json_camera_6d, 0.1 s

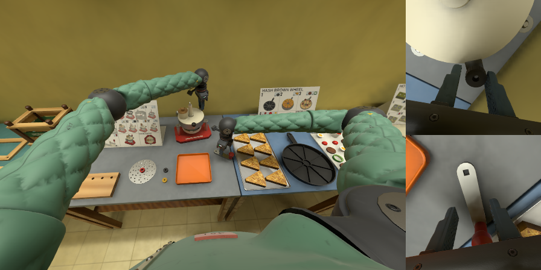R 124 92 831, 0 67 74, 52 -64 57, 45. L -11 -200 938, 0 67 74, -39 -69 62, 34. Base. Head -14 47. Camera 738, 0 -67 -74
{"right": {"position": [0.124, 0.092, 0.831], "rotation": [-0.856, -0.383, 0.347, 0.517, -0.638, 0.571], "gripper": 0.045}, "left": {"position": [-0.011, -0.200, 0.938], "rotation": [-0.922, 0.287, -0.258, -0.386, -0.688, 0.615], "gripper": 0.034}, "base": [0.000, 0.000, 0.000], "head": [-0.243, 0.828]}

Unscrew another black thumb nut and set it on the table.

{"right": {"position": [0.124, 0.092, 0.831], "rotation": [-0.856, -0.383, 0.347, 0.517, -0.638, 0.571], "gripper": 0.045}, "left": {"position": [-0.011, -0.200, 0.938], "rotation": [-0.996, -0.063, 0.055, 0.084, -0.742, 0.665], "gripper": 0.034}, "base": [0.000, 0.000, 0.000], "head": [-0.243, 0.827]}
